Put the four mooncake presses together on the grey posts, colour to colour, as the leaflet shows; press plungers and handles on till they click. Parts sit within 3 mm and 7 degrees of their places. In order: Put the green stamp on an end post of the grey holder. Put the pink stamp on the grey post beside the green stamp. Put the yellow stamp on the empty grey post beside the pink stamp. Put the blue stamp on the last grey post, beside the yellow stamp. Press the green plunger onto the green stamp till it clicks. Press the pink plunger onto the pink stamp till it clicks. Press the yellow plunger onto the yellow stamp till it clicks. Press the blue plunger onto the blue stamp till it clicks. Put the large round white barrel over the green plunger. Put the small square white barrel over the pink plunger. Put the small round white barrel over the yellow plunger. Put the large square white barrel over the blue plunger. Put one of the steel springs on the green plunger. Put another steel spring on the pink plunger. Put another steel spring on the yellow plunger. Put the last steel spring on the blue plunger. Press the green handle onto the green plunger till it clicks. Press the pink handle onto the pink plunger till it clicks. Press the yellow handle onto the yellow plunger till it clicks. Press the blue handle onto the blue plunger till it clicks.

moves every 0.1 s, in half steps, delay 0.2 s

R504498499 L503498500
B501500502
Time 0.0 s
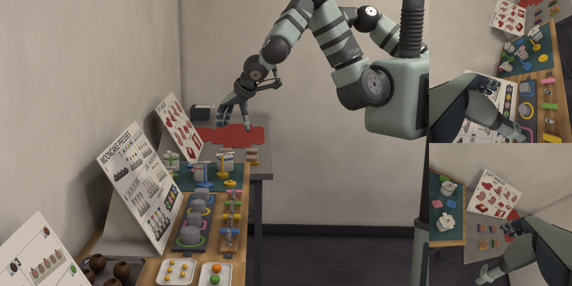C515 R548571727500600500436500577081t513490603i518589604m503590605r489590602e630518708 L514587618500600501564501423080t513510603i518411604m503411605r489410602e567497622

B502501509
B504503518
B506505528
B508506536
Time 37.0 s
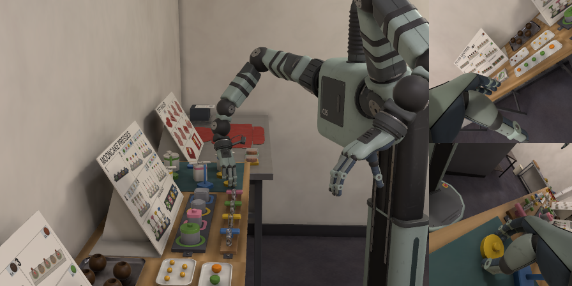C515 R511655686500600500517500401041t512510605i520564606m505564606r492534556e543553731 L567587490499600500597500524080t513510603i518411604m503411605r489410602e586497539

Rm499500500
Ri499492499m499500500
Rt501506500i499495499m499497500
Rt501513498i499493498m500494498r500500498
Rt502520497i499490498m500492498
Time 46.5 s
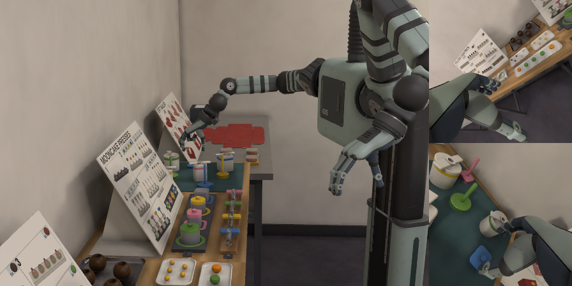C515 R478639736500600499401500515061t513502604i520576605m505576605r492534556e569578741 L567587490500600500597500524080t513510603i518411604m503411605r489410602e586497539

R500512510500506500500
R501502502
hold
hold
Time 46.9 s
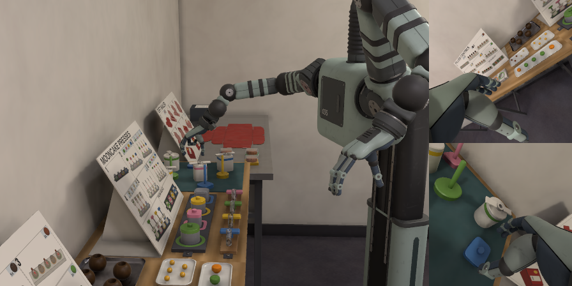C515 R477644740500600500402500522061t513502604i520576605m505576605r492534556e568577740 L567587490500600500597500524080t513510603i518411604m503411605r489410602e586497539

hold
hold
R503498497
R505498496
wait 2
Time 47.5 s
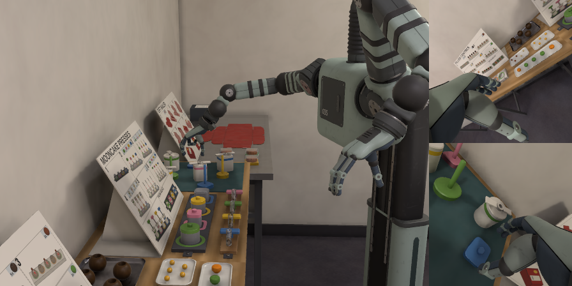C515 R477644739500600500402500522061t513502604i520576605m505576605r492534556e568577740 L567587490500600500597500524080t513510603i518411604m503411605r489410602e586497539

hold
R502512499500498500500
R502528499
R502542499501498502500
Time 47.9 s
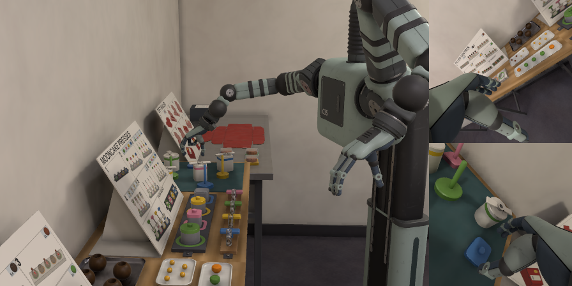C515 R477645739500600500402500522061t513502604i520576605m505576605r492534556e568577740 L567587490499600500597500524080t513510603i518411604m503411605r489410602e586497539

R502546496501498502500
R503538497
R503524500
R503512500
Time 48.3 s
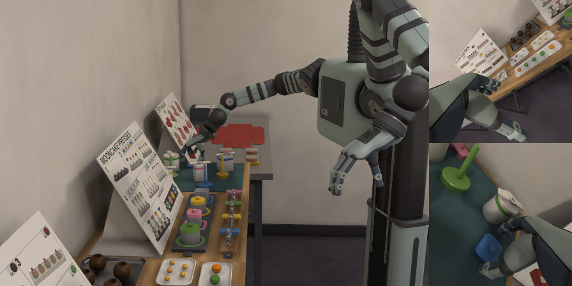C515 R477654739500600500402500520061t513502604i520576605m505576605r492534556e566577740 L567587490500600500597500524080t513510603i518411604m503411605r489410602e586497539

hold
hold
Rt500502500i500498500m500498500
Rt500505500i500495500m500495500
Rt500505500i500495500
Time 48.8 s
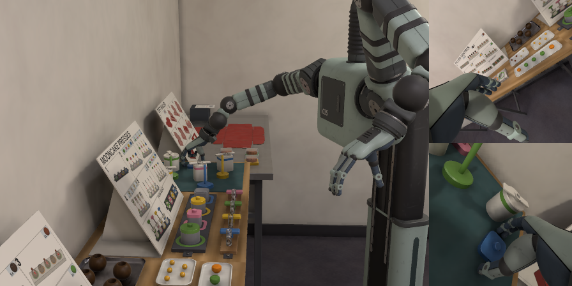C515 R477655739500600500402500520059t513503604i520575605m505576605r492534556e565577740 L567587490499600500597500524080t513510603i518411604m503411605r489410602e586497539

Rt500505500i500495500m500495500
Rt500505500i500495500m500495500
Rt500504500i500495500m500495500
Rt500504500i500495500m500495500
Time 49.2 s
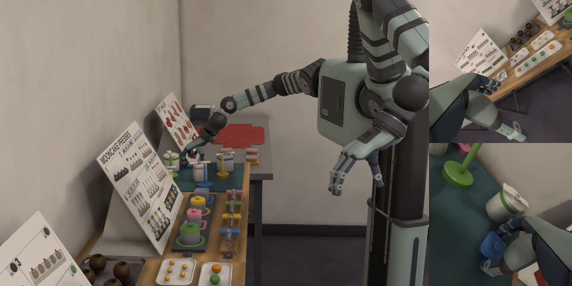C515 R477655739500600500402499520049t513509604i520569605m505571605r492534556e565578740 L567587490500600500597500524080t513510603i518411604m503411605r489410602e586497539

Rt500499500i500499500m500495500
Ri500501500m500495500
Rm500495500
Rm500495500
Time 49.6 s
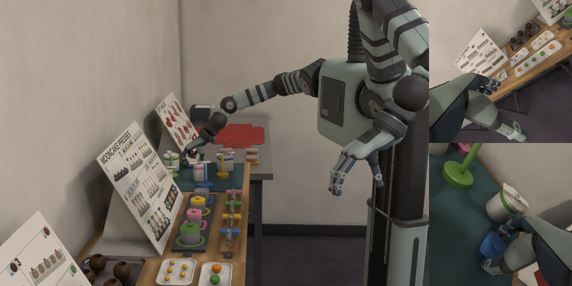C515 R477655739500600500402500520046t513509604i520567605m505567605r492534556e565578740 L567587490500600500597500524080t513510603i518411604m503411605r489410602e586497539

Rt500507500i500497500m500498499r500500499
Rt501514499i499493500m500495499r500500498
Rt501519497i499491499m500492498r500500497
R503496497
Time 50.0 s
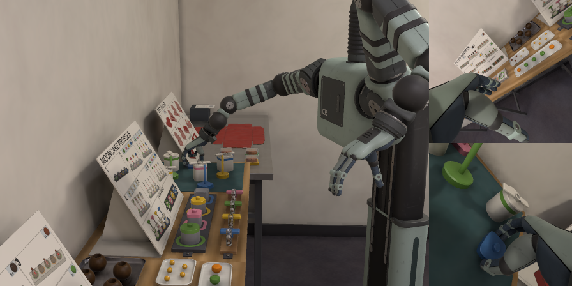C515 R477655739500600500402500520044t513510605i520566605m505566605r492534555e565577740 L567587490500600500597500524080t513510603i518411604m503411605r489410602e586497539

R502484493t501518497i499490498m499490497r500500498
R501466489r500500498e505492503
R503444475500498500500r500500498e511496504
R508432460
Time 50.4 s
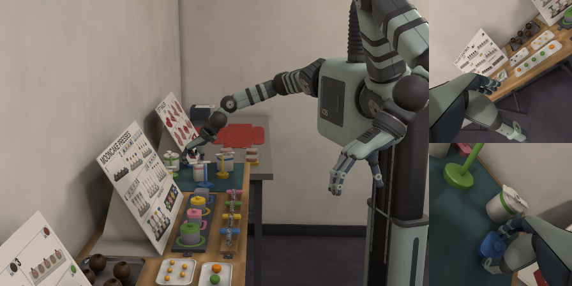C515 R477652738500600500402500520042t513511604i519565605m505565605r492534552e566576740 L567587490500600500597500524080t513510603i518411604m503411605r489410602e586497539

R510426440500498500500t500518497i500491499m500491498r500500498
R510428424500498500500
R510432414500496500500
R510438411500496500500r500501498
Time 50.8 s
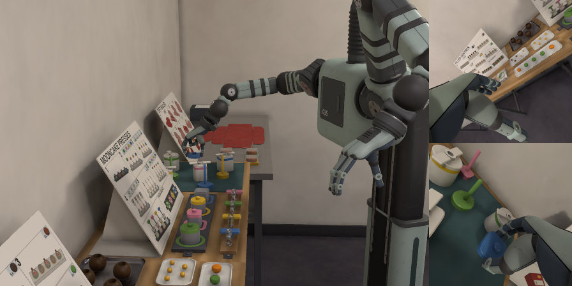C515 R479638727500600500402500519042t513511604i520565605m505565605r492534550e568576741 L567587490499600500597501524080t513510603i518411604m503411605r489410602e586497539

R511446409500496500500
R511454403
R513466399499496498500
R513474396r500501499
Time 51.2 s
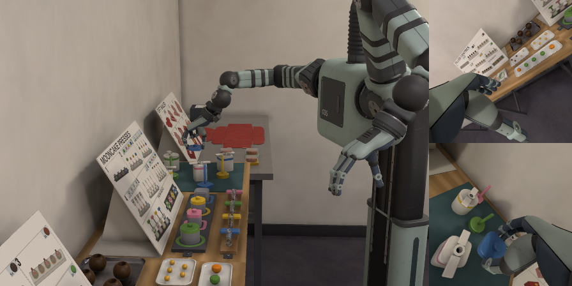C515 R480627708499600501401499516042t512511604i520565605m505566605r492535548e561566740 L567587490500600500597500524080t513510603i518411604m503411605r489410602e586497539

R513482396499496498500
R513488396500496500500
R514502393
R514514393498496501500
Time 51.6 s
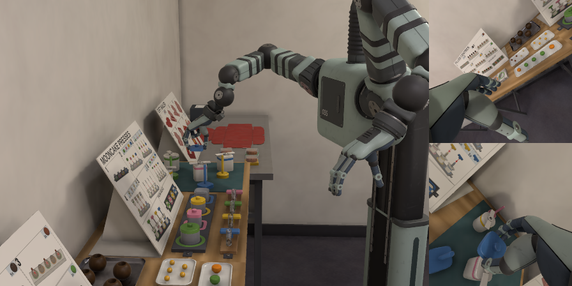C515 R483623686499600501401499514042t512511604i520565605m505566605r492536547e545546731 L567587490500600500597500524080t513510603i518411604m503411605r489410602e586497539

R513528399
R513538402497496500500
R512546410
R511546419500496500500
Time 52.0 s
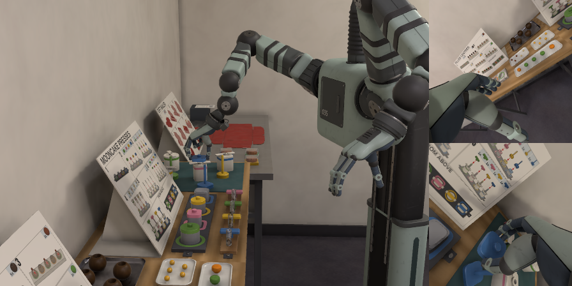C515 R485630662499600500401499511042t512511604i520565605m505566605r492536547e527537710 L567587490500600500597500524080t513510603i518411604m503411605r489410602e586497539

R509544436
R508540452
R506532469
R505524481498498501500
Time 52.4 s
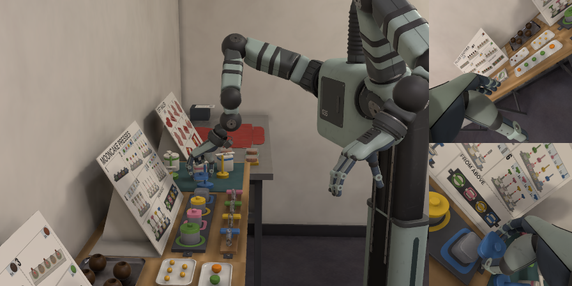C515 R487639649499600501400499509042t512511604i520565605m505566605r492536547e516540691 L567588490500600500597500524080t513510603i518411604m503411605r489410602e586497539

R502512493e493518495
R502504499
hold
hold
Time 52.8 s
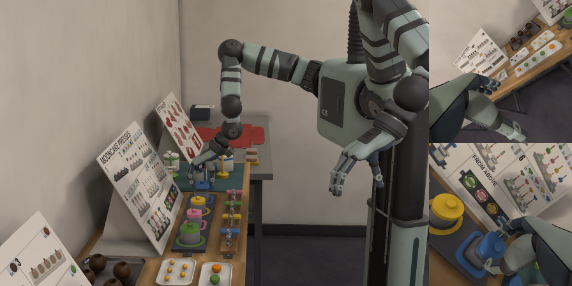C515 R487641648499600500400499509042t512511604i520565605m505566605r492536547e514543688 L567587490499600500597500524080t513510603i518411604m503411605r489410602e586497539

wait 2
R501500504
hold
R501498504
hold
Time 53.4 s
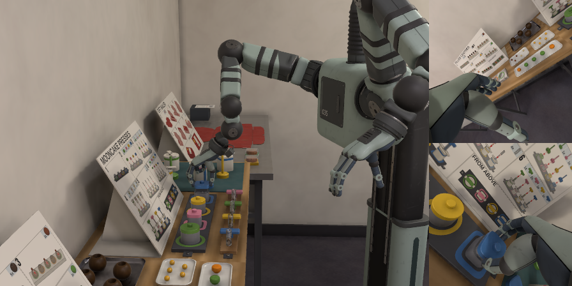C515 R487641648499600500400499508042t512511604i520565605m505566605r492536547e514543689 L567587490499600500597500524080t513510603i518411604m503411605r489410602e586497539

hold
hold
R500506500497502500500
R500514500
R500516500
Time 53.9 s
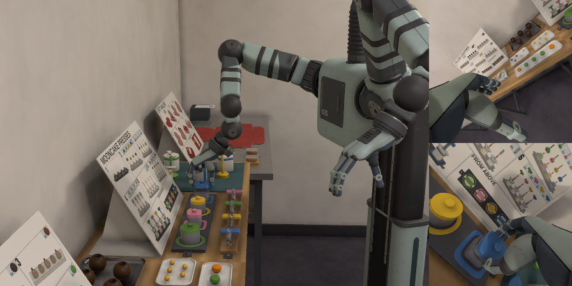C515 R487642648499600499400499509042t512511604i520565605m505566605r492536547e514543689 L567587490499600500597500524080t513510603i518411604m503411605r489410602e586497539

R500512500
R501510502
R503510503t502518497r500501500
hold
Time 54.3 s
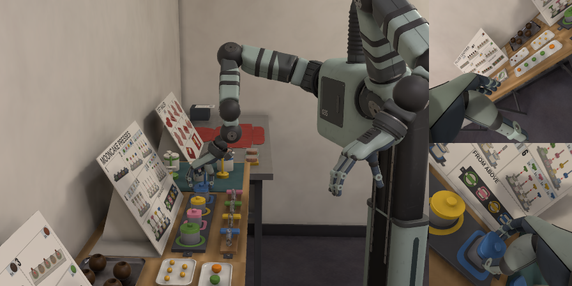C515 R486645648499600499400499509042t512511604i520565605m505566605r492536547e513546689 L567587490500600500597500524080t513510603i518411604m503411605r489410602e586497539

R503502500
hold
R501502502
hold
Rt501514498i499493499m500493499
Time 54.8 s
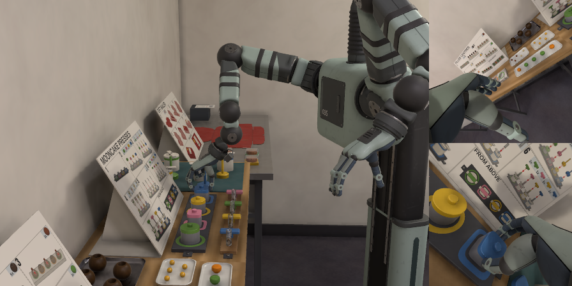C515 R486645648499600499400499509043t512510604i520566605m505566605r492536547e513546688 L567587490499600500597500524080t513510603i518411604m503411605r489410602e586497539

Rt500505500i500498500m500498500
Rt500499500i500501500m500501500
hold
Ri500501500m500501500
Rt500499500i500501500m500501500
Rt500497500i500503500m500503500
Rt500494500i500507500m500506500r500499502
Rt500494500i500508500m500508500r500498505
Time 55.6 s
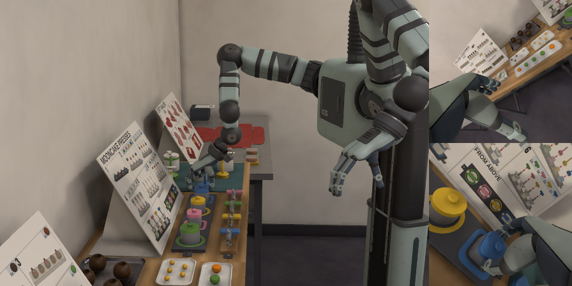C515 R486646648499600499400499509047t512508604i520568605m505568605r492536547e513546688 L567587490500600500597500524080t513510603i518411604m503411605r489410602e586497539

Rr500498506
Rr500499505
Rr500499504
R501496502
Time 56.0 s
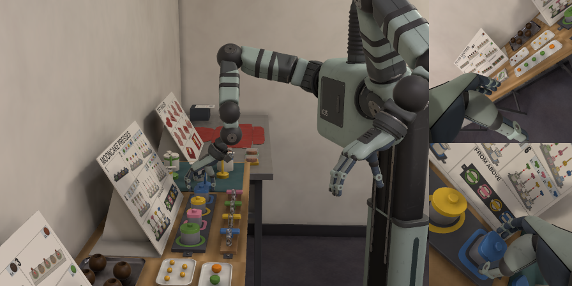C515 R486646648499600499400499509061t512502604i520576605m505576605r492534553e513546688 L567587490499600500597500524080t513510603i518411604m503411605r489410602e586497539

R501482504
R499464508t500499500i500502500m500502500
R492448522497500500500t500498500i500503500m500503500
R485440538496500501500
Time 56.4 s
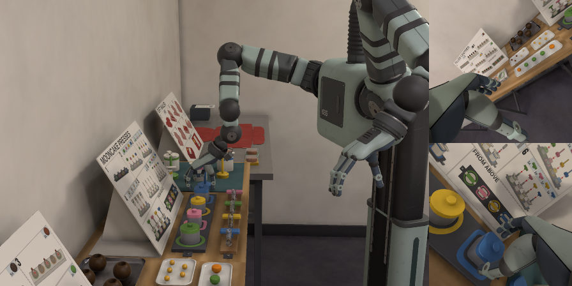C515 R486642648499600499400499509062t512502604i520576605m505576605r492533555e514544690 L567587490500600500597500524080t513510603i518411604m503411605r489410602e586497539

R475442561493500501500
R465448580490500500500e567498616
R459460593490500500500e575516617
R456472595490500500500e576530603
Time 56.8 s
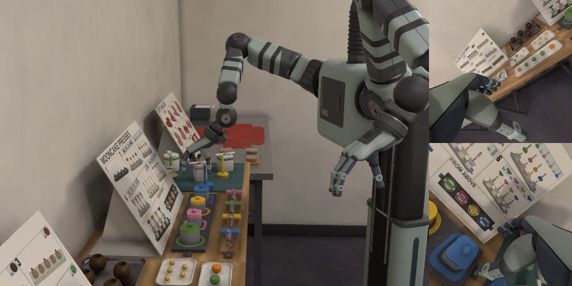C515 R481631660499600494400499509066t512500604i520579605m505579605r492533555e525539709 L567588490499600500597500524080t513510603i518411604m503411605r489410602e586497539

R458484597490500500500
R456492598488500502500
R455498596490500503500
R455502596491500502500
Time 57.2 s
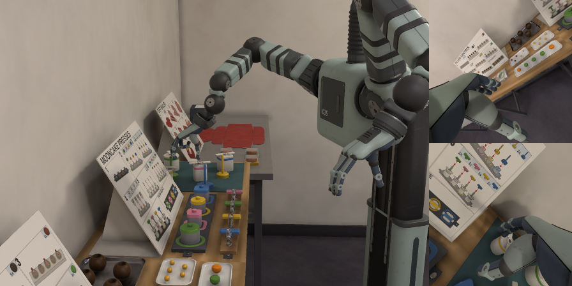C515 R471627679499599486400500510066t512500604i520579605m505579605r492533555e540546727 L567587490499600500597500524080t513510603i518411604m503411605r489410602e586497539

R459506593490498500500
R463510584490498500500
R469512572493500501500
R474510557494500502500
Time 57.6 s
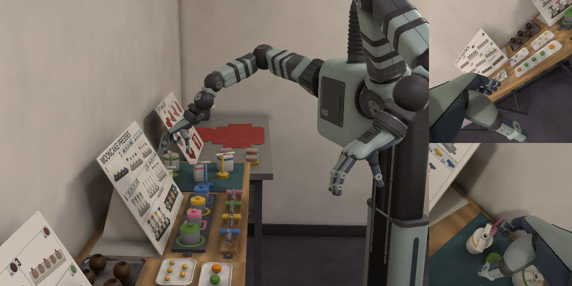C515 R462628698499598479400500509066t512500604i520579605m505579605r492533555e546552733 L567587490499600500597500524080t513510603i518411604m503411605r489410602e586497539

R483508542
R490506529
R496502514
R500498503498502501500
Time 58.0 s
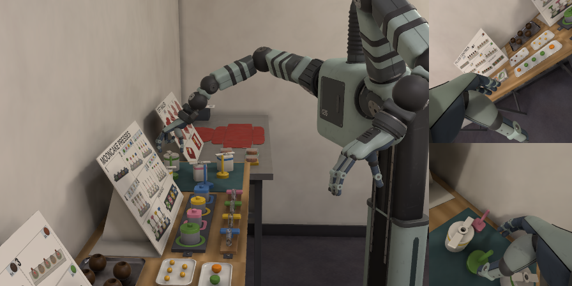C515 R458631708498597476400500509066t512500604i520579605m505579605r492533555e545553733 L567587490500600500597500524080t513510603i518411604m503411605r489410602e586497539

hold
R503498497500500500500
R502500499
R502514499
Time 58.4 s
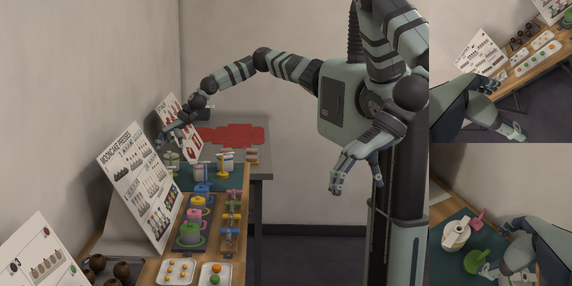C515 R457631708497597476400500509066t512500604i520579605m505579605r492533555e545553733 L567587490499600500597500524080t513510603i518411604m503411605r489410602e586497539

R503528497
R503544497
R504554499
R504560499
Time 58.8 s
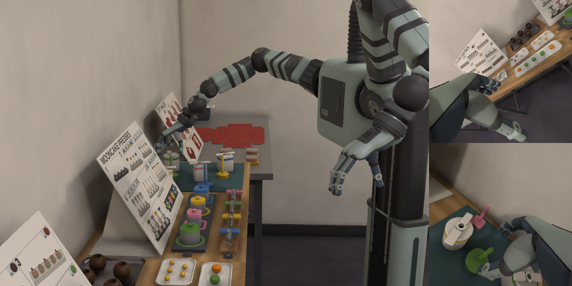C515 R457636708498597476400500509066t512500604i520579605m505579605r492533555e543554731 L567587490499600500597500524080t513510603i518411604m503411605r489410602e586497539

R503558500
R502554499
R502550499
R502538499
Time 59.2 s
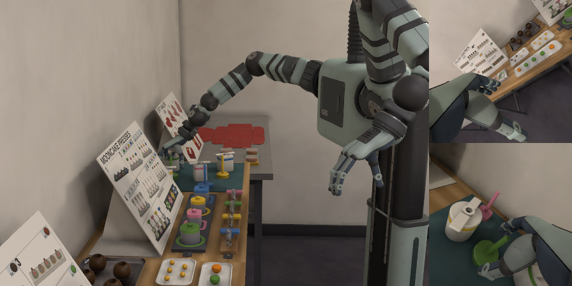C515 R457649708498597476400500509066t512500604i520579605m505579605r492533555e538558728 L567587490500600500597500524080t513510603i518411604m503411605r489410602e586497539

R503524500
R503512500
hold
hold
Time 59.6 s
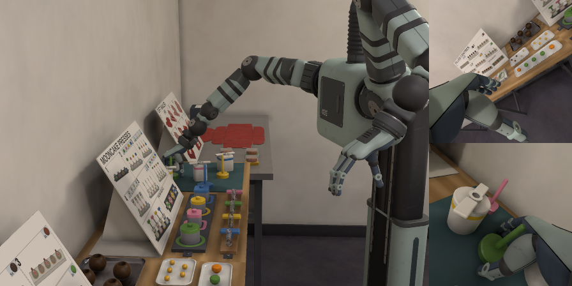C515 R457654708497597476400499509066t512500604i520579605m506578605r492533555e535560726 L567587490499600500597500524080t513510603i518411604m503411605r489410602e586497539

Rt500502500i500498500m500497501
Rt500505500i500495500m500494501
Rt500505500
Rt500505500i500495500m500495500
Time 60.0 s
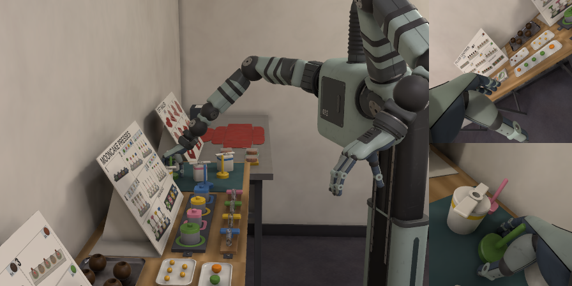C515 R457654708496597476400499509062t512502604i520576605m506578605r492533555e535561726 L567587490499600500597500524080t513510603i518411604m503411605r489410602e586497539

Rt500505500i500495500m500495500
Rt500505500i500495500
Rt500505500i500495500m499495500
Rt500505500i500495500
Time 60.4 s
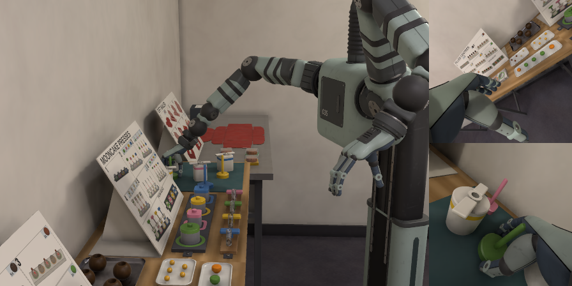C515 R457654708496597476400498509053t513508604i520570605m506576605r492533555e535561726 L567587490500600500597500524080t513510603i518411604m503411605r489410602e586497539

Rt500499500i499500500
Ri500501500
Rt500501500i500499500m500499500
Rt501510499i500495499m500495500r500500499
Rt501517498i499491499m500491500r500500498
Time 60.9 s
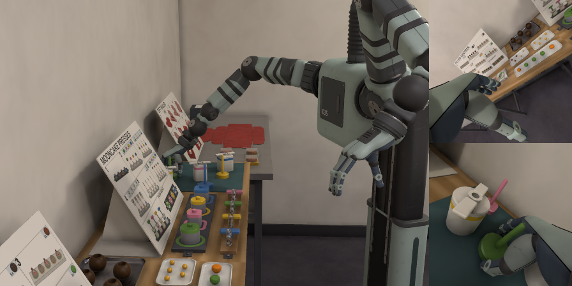C515 R457654708496597476400498509053t512508604i520570605m505576605r492533555e535561726 L567587490499600500597500524080t513510603i518411604m503411605r489410602e586497539

Rt502521497i499489499m499488499r500500497
R507500499t502518497i499488499
R509486498t502519497i499484498m499492499r500500498
R509466495i498483498r500500498
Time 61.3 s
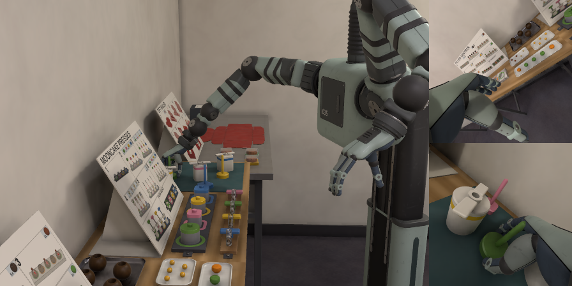C515 R457654708497597476400499509046t512513604i520570605m505572604r492533553e535561726 L567587490499600500597500524080t513510603i518411604m503411605r489410602e586497539

R508436491r500500498e531476522
R514418483t503520496r500500498e541478528
R523410468
R532414453i499485498r500501498
